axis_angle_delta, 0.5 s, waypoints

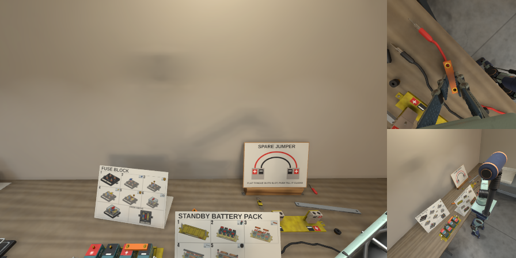R 227 -510 54, 1 0 -100, -86 50 -1, 19. Base. Camera 12 135 797, 90 0 -44, 0 -100 0

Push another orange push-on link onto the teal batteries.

position: 2.3 6.0 9.4; rotation: 0.24 0.18 0.95 1.9; gripper: 0.9
base: 0.0 0.0 0.0
